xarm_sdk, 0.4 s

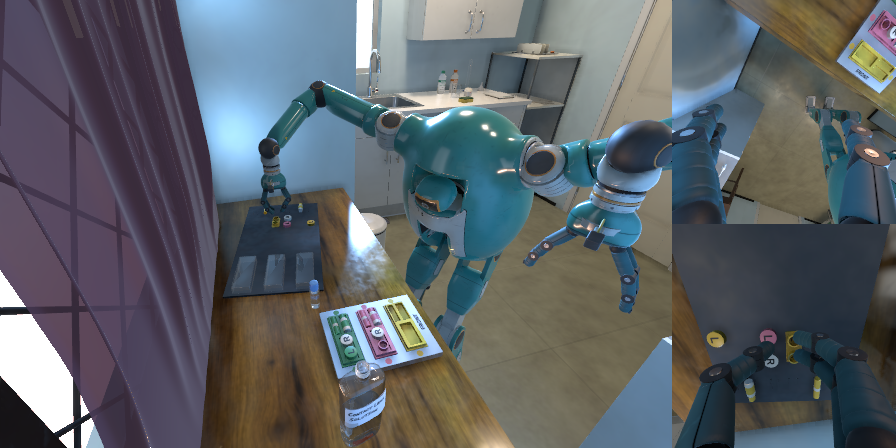R 376 -512 97, 0 0 -100, 79 -61 0, 20, tips 0 -19 146, 12 18 146, -12 18 147. L 340 398 303, 0 0 -100, 0 -100 0, 126, tips 0 75 145, 12 -74 147, -12 -74 147. Base. Camera 935 433 689, -57 -63 -53, -73 68 -2
right.set_servo_cartesian([375.8, -512.4, 96.9, -180.0, -0.2, 52.4])
right.set_gripper_position(137)
right.move_thumb(0.0, -19.3, 145.8)
right.move_index(11.5, 18.1, 146.5)
right.move_middle(-11.5, 18.2, 146.8)
left.set_servo_cartesian([340.4, 397.7, 303.1, 179.9, 0.0, 0.0])
left.set_gripper_position(850)
left.move_thumb(0.0, 75.1, 145.4)
left.move_index(11.5, -74.1, 146.5)
left.move_middle(-11.5, -74.1, 146.5)
base.move(0.0, 0.0, 0.0)

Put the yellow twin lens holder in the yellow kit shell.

right.set_servo_cartesian([366.7, -559.8, 73.6, -180.0, -0.1, 51.7])
right.set_gripper_position(138)
right.move_thumb(0.0, -19.3, 145.9)
right.move_index(11.5, 19.0, 146.4)
right.move_middle(-11.5, 17.8, 146.5)
left.set_servo_cartesian([340.5, 397.7, 302.9, 180.0, 0.0, 0.0])
